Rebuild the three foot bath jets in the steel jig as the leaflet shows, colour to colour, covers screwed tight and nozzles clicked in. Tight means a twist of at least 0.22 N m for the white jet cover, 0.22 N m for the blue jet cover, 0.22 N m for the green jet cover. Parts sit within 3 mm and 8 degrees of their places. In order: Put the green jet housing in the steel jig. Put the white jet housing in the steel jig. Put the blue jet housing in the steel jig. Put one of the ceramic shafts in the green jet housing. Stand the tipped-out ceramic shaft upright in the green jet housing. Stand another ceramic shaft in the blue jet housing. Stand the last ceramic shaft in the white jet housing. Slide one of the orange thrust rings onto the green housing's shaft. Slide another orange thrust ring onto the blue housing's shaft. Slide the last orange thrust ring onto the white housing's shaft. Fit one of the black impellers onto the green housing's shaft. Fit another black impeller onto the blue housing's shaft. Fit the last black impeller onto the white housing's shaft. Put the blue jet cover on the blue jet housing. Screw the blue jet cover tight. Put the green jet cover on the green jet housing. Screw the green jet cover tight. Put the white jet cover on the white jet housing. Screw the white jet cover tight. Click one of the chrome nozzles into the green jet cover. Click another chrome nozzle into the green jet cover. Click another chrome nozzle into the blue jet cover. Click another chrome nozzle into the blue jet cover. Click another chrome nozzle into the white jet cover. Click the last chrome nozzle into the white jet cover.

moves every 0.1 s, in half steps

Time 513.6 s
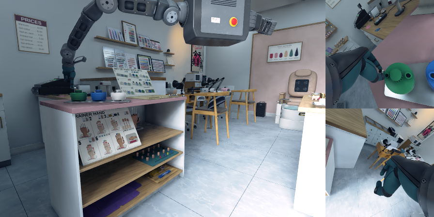C508 R617413655500600500475500597011t517529607i517565608m507544574r490540566e692396579 L356503517500600500556500417006t515469624i516439626m507456566r490458559e432398471

L508514494503500503500
L508516494
L504512495
L500510500
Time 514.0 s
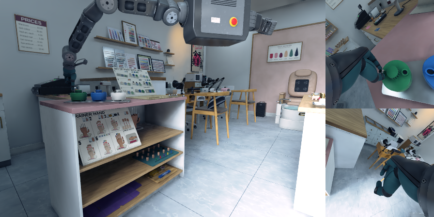C508 R617413655500600500475500597011t517529607i517565608m507544574r490540566e692396579 L357506516498600502556502417006t515469624i516439626m507456566r490458559e432399471

hold
hold
hold
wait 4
L500502500
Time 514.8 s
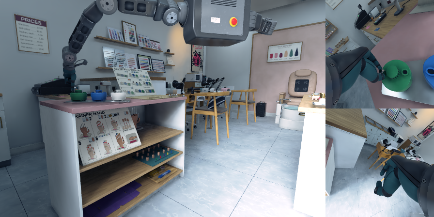C508 R617413655500600500475500597011t517529607i517565608m507544574r490540566e692396579 L357506516498600502556502417006t515469624i516439626m507456566r490458559e432400471

L499502502
L498502501
L498504501
hold
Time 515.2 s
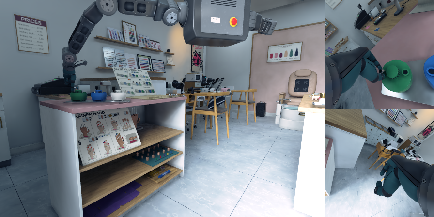C508 R617413655500600500475500597011t517529607i517565608m507544574r490540566e692396579 L357507516498600502556502417006t515469624i516439626m507456566r490458559e432400472

L499502502
L498502499
L498504499
L500506500
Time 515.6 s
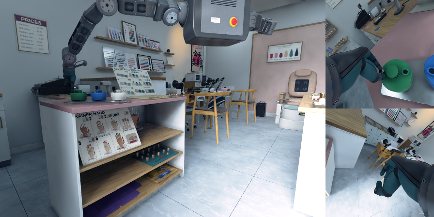C508 R617413655500600500475500597011t517529607i517565608m507544574r490540566e692396579 L357508516498600502556502417006t515469624i516440626m507456566r490458559e432401472

L500506500
hold
L502502501
hold
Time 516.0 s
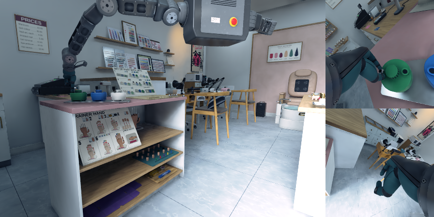C508 R617413655500600500475500597011t517529607i517565608m507544574r490540566e692396579 L357508516498600502556502417006t515469624i516440626m507456566r490458559e431401472

Lt500494498m500500501
Lt500493498i501508498m500499500
Lt500492498m500499499r500500499
Lt501488497i502512496
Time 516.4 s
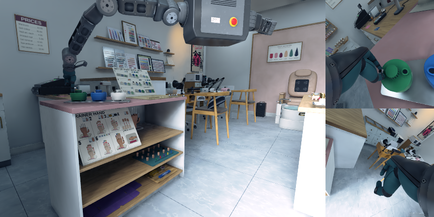C508 R617413655500600500475500597011t517529607i517565608m507544574r490540566e692396579 L357508516498600502556502417006t515468624i516440626m507455566r490458559e431401472

L502504501t502479493i503521492m500500499
L504508499t504470487i506530485m500500499r500500499
L506510500m500500498r500499498
L506512500500500500500t504470487i506530485
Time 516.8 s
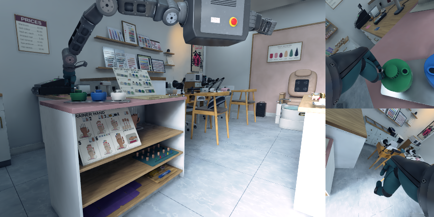C508 R617413655500600500475500597011t517529607i517565608m507544574r490540566e692396579 L357509516498600502556503417004t515467624i516441625m507455564r490457557e431401472

L508514500
L510516501t504471488m500500499
L514520502
L514522502
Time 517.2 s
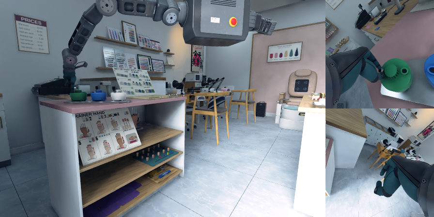C508 R617414655500600500475500597011t517529607i517565608m507544574r490540566e692396579 L357509516497600502557503418004t514466624i516441625m507455563r490457556e431402472

L514520502
hold
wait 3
L512516502t503478492i504524490
L510512501t502482494i503519493
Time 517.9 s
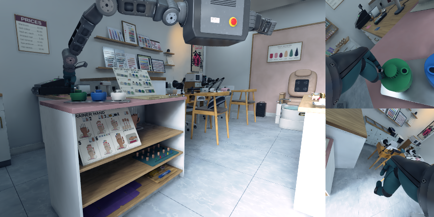C508 R617414655500600500475500597011t517529607i517565608m507544574r490540566e692396579 L357509516497600502557503418004t514466624i516441625m507455563r490457556e431401472

L508510502t502486495i502516494
L506508502t501489497i500514495
L502504501t502490497i502512496
L500500500t503491498i502510497
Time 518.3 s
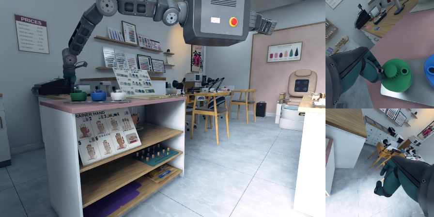C508 R617413655500600500475500597011t517529607i517565608m507544574r490540566e692396579 L357509516498600502556503417005t514468624i516440625m507455563r490457556e431402472

L502496501500500500500t502492498i501509497
L504492501i501508497
L502492501t501495499i501505499m500500501r500500501
Li501504499m500500503r500501502
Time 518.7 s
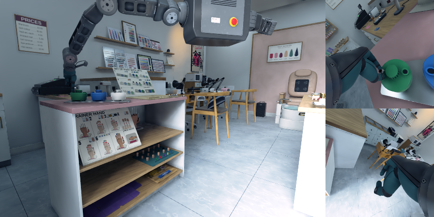C508 R617413655500600500475500597011t517529607i517565608m507544574r490540566e692396579 L357508516498600502556503417006t515469624i516440625m507455563r490457556e432400471

Lt501495499m500501504r500501503
hold
Lr500501502
hold
hold
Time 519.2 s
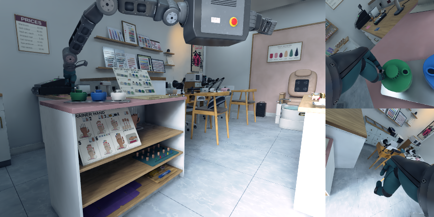C508 R617413655500600500475500597011t517529607i517565608m507544574r490540566e692396579 L357508516498600502556503417006t515469624i516440626m507456567r490459560e432400471

L498502499t500497499i500502499
L498504499t500499500i500499500r500499499
L498504499t500502500i500498500
L500500500t500505500i500496500
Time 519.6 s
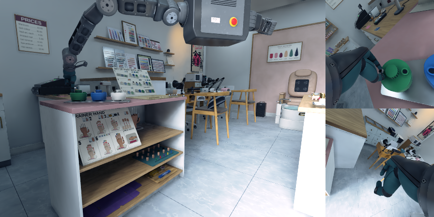C508 R617413655500600500475500597011t517529607i517565608m507544574r490540566e692396579 L357508516498600502556503417008t514470625i516438626m507456567r490458559e432401472

L500488500t500508500i499492500m500500502r500501502
L502472501t500505500r500501504
L509460505i499496500m499499504r500501505e512472472
L521454513r500501504e512464472
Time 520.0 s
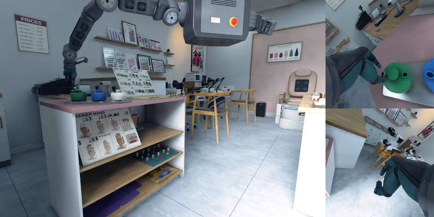C508 R617413655500600500475500597011t517529607i517565608m507544574r490540566e692396579 L358501517497600502556503418018t514476624i515431626m506456570r490459563e433397469

L546462526500498500500m500500502r500501503
L571476540501496498500m500500502
L586488549t501499500m500500502
L589498552500498500500m500500502
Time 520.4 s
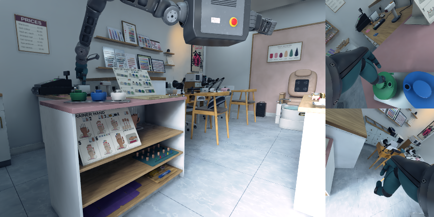C508 R617413655500600500475500597011t517529607i517565608m507544574r490540566e692396579 L374497526498600502558503419017t515476624i515431626m506456572r490460566e436387465

L590502554500496500500m500500502
L592506555501496498500
L593506553501496498500
L593506553501496498500m500500501
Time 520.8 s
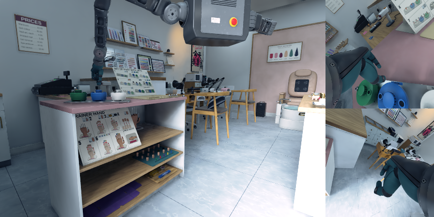C508 R617413655500600500475500597011t517529607i517565608m507544574r490540566e692396579 L392497536498600502561503420017t515475624i515431626m506456574r490460566e436380468

L591506552501496498500e493486531
L591508552498496499500e491494531
L593506553498494499500e489508522
L593506553501494498500e488520519
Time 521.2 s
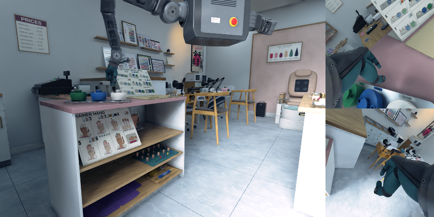C508 R617413655500600500475500597011t517529607i517565608m507544574r490540566e692396579 L415499549498600501564502423017t515475624i515431626m506456574r490460566e434379474

L590506554501496498500
L590506554500496500500
L593506553500494500500
L593506553501494498500
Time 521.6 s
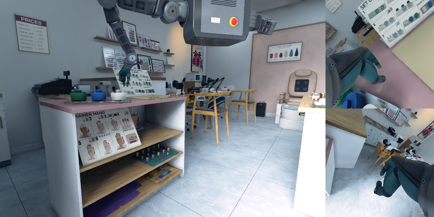C508 R617413655500600500475500597011t517529607i517565608m507544574r490540566e692396579 L435500561499600501567502426017t515475624i515431626m506456574r490460566e431389478

L593506553501494498500
L593506553498494499500
L593508553498496499500
L593508553500496500500
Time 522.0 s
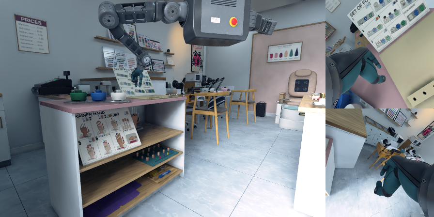C508 R617413655500600500475500597011t517529607i517565608m507544574r490540566e692396579 L455501572499600500570501428017t515475624i515431626m506456574r490460566e429411483

L593506553500494500500
L593506553501494498500
L592506555500496500500
L591506552500496500500
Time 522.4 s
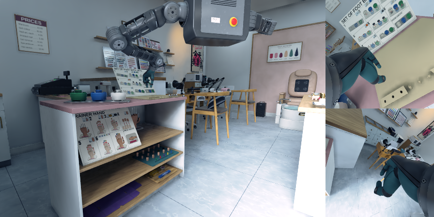C508 R617413655500600500475500597011t517529607i517565608m507544574r490540566e692396579 L475502584499600500572501431017t515475624i515431626m506456574r490460566e435437494

L593506553500496500500e555590575
L593508553500496500500e559578581
L593508553500496500500
L589510550500496500500
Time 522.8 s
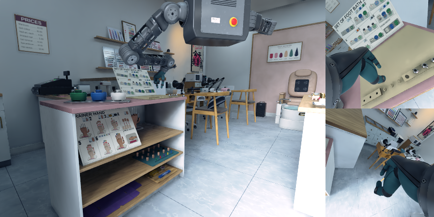C508 R617413655500600500475500597011t517529607i517565608m507544574r490540566e692396579 L495504596500600500575500433017t515475624i515431626m506456574r490460566e448455511

L582512546
L573516541500498500500
L562520536e552524549
L550526530501498498500e541516537
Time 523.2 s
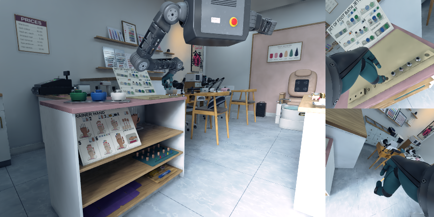C508 R617413655500600500475500597011t517529607i517565608m507544574r490540566e692396579 L511508604499600500576500435017t515475624i515431626m506456574r490460566e462464524

L532530518
L517532507
L506528502
L502520501
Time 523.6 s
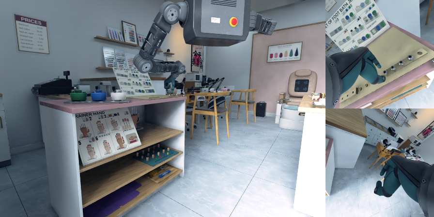C508 R617413655500600500475500597011t517529607i517565608m507544574r490540566e692396579 L514514606500600500576500435017t515475624i515431626m506456574r490460566e467466526

hold
L500502500
hold
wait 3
L496506507
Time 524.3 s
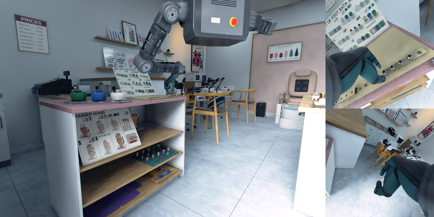C508 R617413655500600500475500597011t517529607i517565608m507544574r490540566e692396579 L514515606500600500576500435017t515475624i515431626m506456574r490460566e467466526

L493514510
L493522508
L497526503
L500524500
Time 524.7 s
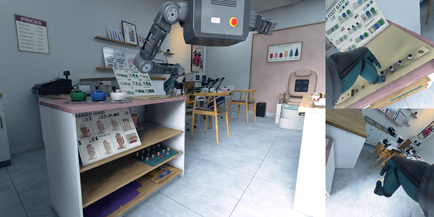C508 R617413655500600500475500597011t517529607i517565608m507544574r490540566e692396579 L513519608500600500576500435017t515475624i515431626m506456574r490460566e468467526

L500516500
L500508500
hold
hold
Lt500495500i500506500
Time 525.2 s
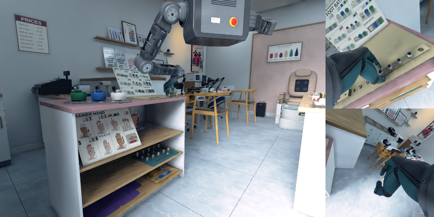C508 R617413655500600500475500597011t517529607i517565608m507544574r490540566e692396579 L513521608500600500576500435017t515475624i515431626m506456574r490460566e468467525

hold
Lt500495500i501507500
Lt500495500i501507500
Lt499500500i501507500
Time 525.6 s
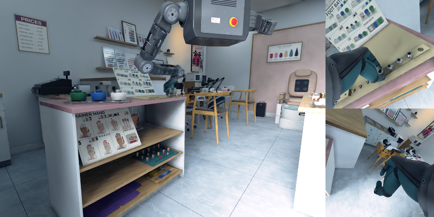C508 R617413655500600500475500597011t517529607i517565608m507544574r490540566e692396579 L513521608500600500576500435008t515470625i516438626m506456574r490460566e468467525

Lt500499500i500503500
Lt500495498i500505498m500500499
Lt501489497i501508497m500500497r500499498
Lt501488496i501510496r500500497
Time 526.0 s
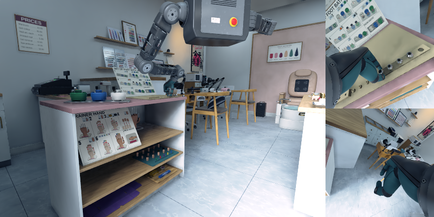C508 R617413655500600500475500597011t517529607i517565608m507544574r490540566e692396579 L513521608500600500576500435007t515470624i516440626m506456573r490460565e468467525

Lt501487497i502512496m500500497
Lm500500497r500500497
Lm500500497r500500497
Lm500500497
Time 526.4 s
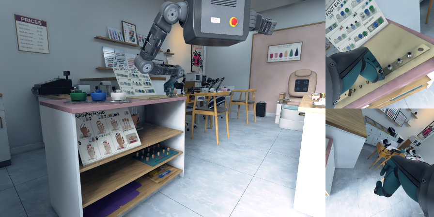C508 R617413655500600500475500597011t517529607i517565608m507544574r490540566e692396579 L513521608500600500576500435006t515469624i516440626m507456570r490460561e468467525

L500498500m500500497r500500497
L500486500
L498472499m500500497r500499497
L494458498
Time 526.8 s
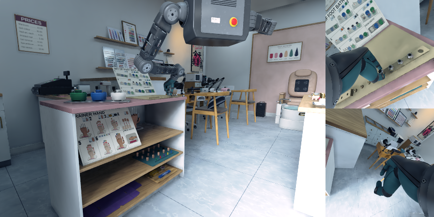C508 R617413655500600500475500597011t517529607i517565608m507544574r490540566e692396579 L513518608500600500576500435006t515469624i516440626m507456566r490459558e468467525

L486448492e477482501
L463450476500502500500m500500497r500499499
L437460460
L421474449498504501500
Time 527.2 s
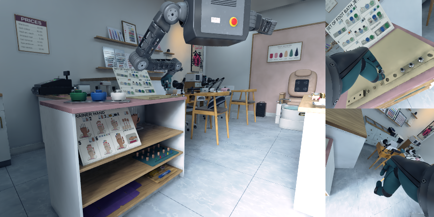C508 R617413655500600500475500597011t517529607i517565608m507544574r490540566e692396579 L505508603500600501575500434006t515469624i516440626m507455563r490458556e459462521

L416480446m500499499r499499499
L412484444500504500500e426442426
L410488444500504500500e427428424
L410490444500506500500e435420424
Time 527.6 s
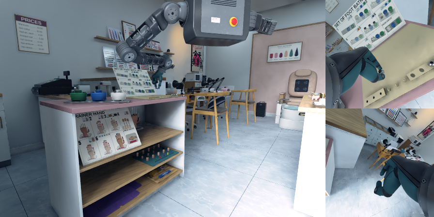C508 R617413655500600500475500597011t517529607i517565608m507544574r490540566e692396579 L486504590500600500573500432006t515469624i516440626m507455562r489457556e443450505

L412490444500506500500e441410424
L413490442500504500500e449398428
L413490442500504500500
L412490444500506500500
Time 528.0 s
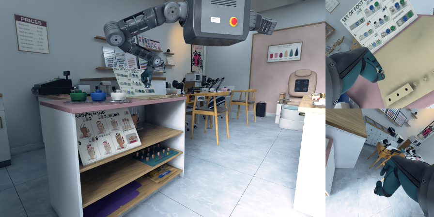C508 R617413655500600500475500597011t517529607i517565608m507544574r490540566e692396579 L467502578500600500570500429006t515469624i516440626m507455562r489457556e432428489

L412490444500506500500
L412488444500506500500
L410488444500506500500
L410490444500506500500
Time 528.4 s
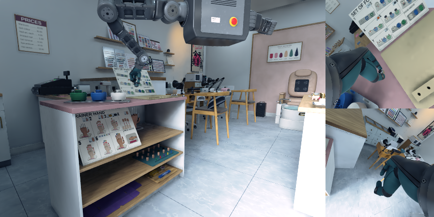C508 R617413655500600500475500597011t517529607i517565608m507544574r490540566e692396579 L448500566500600500567500426006t515469624i516440626m507455562r489457556e429400480

L413490442500506500500
L413490442500506500500
L413490442498506499500
L413490442498506499500
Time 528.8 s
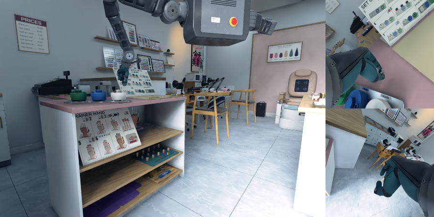C508 R617413655500600500475500597011t517529607i517565608m507544574r490540566e692396579 L429498553500600500564500423006t515469624i516440626m507455562r489457556e433380477

L412490444500506500500
L412490444500504500500
L411490442500504500500
L411490442500506500500
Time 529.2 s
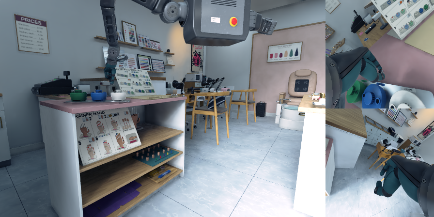C508 R617413655500600500475500597011t517529607i517565608m507544574r490540566e692396579 L409496541500600500561500421006t515469624i516440626m507455562r489457556e437374472

L413490442
L415490443499504502500
L416494446
L423500450500502500500
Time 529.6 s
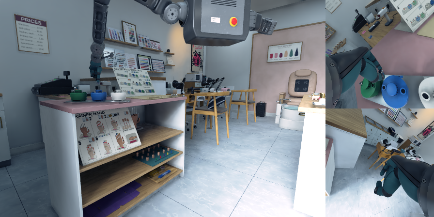C508 R617413655500600500475500597011t517529607i517565608m507544574r490540566e692396579 L390494528500600500558500419006t515469624i516440626m507455562r489457556e439376465

L430504454500502500500
L441510461
L453520469499502502500
L470528481
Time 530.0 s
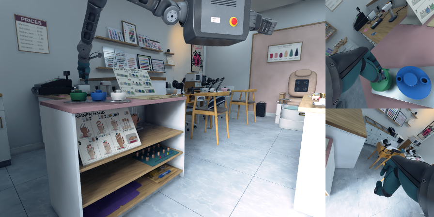C508 R617413655500600500475500597011t517529607i517565608m507544574r490540566e692396579 L377496519500600500557500418006t515469624i516440626m507455562r489457556e438384462

L486530492
L492526498500500500500
L498520499
hold
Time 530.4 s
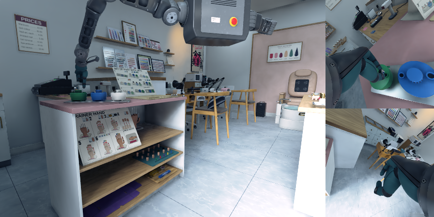C508 R617413655500600500475500597011t517529607i517565608m507544574r490540566e692396579 L375502518500600500556500417006t515469624i516440626m507455562r489457556e437389462

hold
hold
hold
hold
L500510500
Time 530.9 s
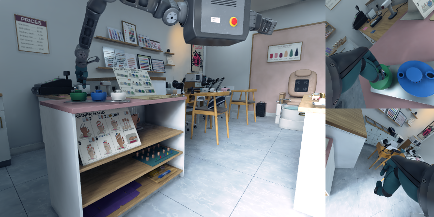C508 R617413655500600500475500597011t517529607i517565608m507544574r490540566e692396579 L375503518500600500556500417006t515469624i516440626m507455562r489457556e437389462

L500518500
L500518500
L498514499
hold
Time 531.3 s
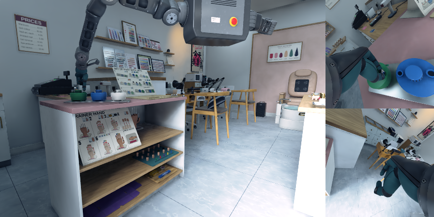C508 R617413655500600500475500597011t517529607i517565608m507544574r490540566e692396579 L375506518500600500556500417006t515469624i516440626m507455562r489457556e436392462

hold
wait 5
L500502500
L501504498
L500504500
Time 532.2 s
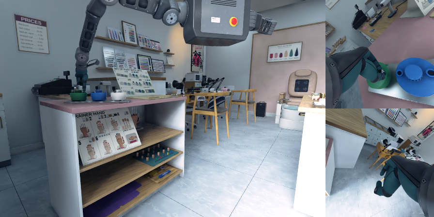C508 R617413655500600500475500597011t517529607i517565608m507544574r490540566e692396579 L375507518500600500557500418006t515469624i516440626m507455562r489457556e436393462

L499504502
L498502501
L498502499
L498504499
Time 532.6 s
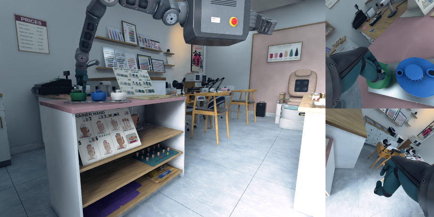C508 R617413655500600500475500597011t517529607i517565608m507544574r490540566e692396579 L375507518500600500556500417006t515469624i516440626m507455562r489457556e436394462

L500504500
L500504500
L501506498
hold
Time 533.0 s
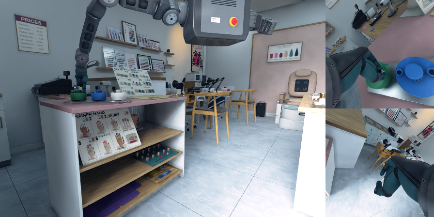C508 R617413655500600500475500597011t517529607i517565608m507544574r490540566e692396579 L374508518500600500557500417006t515469624i516440626m507455562r489457556e436394462

hold
hold
L500506500t501480493i503519493m500501501r501500501
L500508500t503471488i506529487
L500510500t503469487i506529486
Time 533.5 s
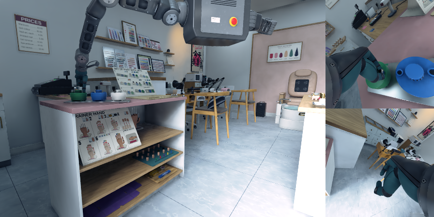C508 R617413655500600500475500597011t517529607i517565608m507544574r490540566e692396579 L374509518500600500557500418005t515468624i516441625m507456563r490457556e436395462

L501512498t503469486i506530485
L502514499t503469487r500500499
L502516501m500499500
L502518501
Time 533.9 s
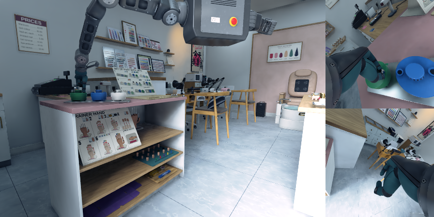C508 R617414655500600500475500597011t517529607i517565608m507544574r490540566e692396579 L374509518500600500557500418005t516468624i516442625m507455563r490457556e435395463

L502520499
hold
hold
hold
hold
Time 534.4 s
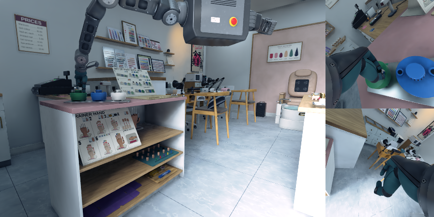C508 R617414655500600500475500597011t517529607i517565608m507544574r490540566e692396579 L374509518500600500557500418005t516469624i516443625m507455563r490457555e435396463

hold
L504514499t501475491i504522491
L504510499t501480493i503518493
L506506502t500484495i502514495
L506500502t500487496i502512496
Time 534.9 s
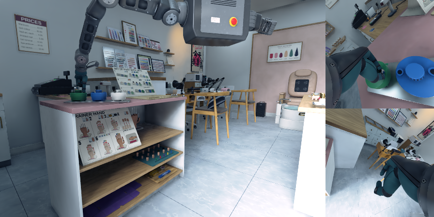C508 R617414655500600500475500597011t517529607i517565608m507544574r490540566e692396579 L374509518500600500557500418006t516469624i516442625m507455563r490457555e435395463

L504496501t501488497i502511497
L500494500t501490497i502510497
L498494501t501493498i501506498r500500501
Lt501495499i501506498m500501502r500501502
